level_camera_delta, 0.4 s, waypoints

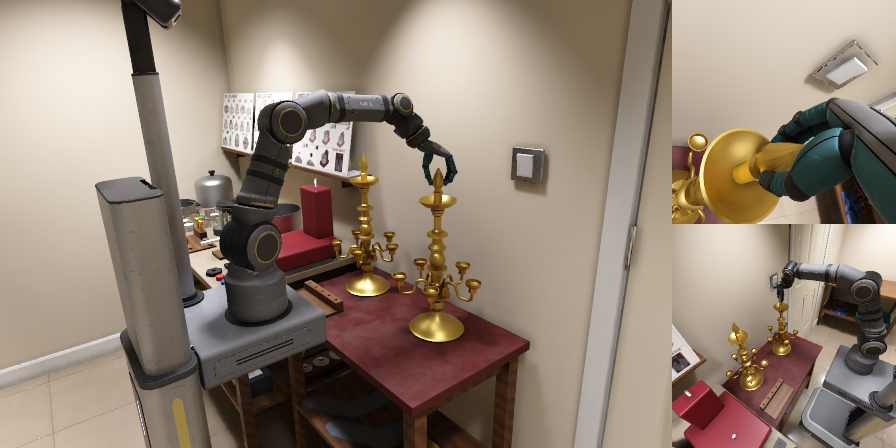R 251 267 1153, -1 100 1, 100 1 -7, 23, tips 12 22 104, 20 58 105, 5 57 105. Base. Camera 704, -2 31 95, 100 6 0

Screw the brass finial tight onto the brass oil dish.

R501500501499584499485t502515496i499493498m500494498
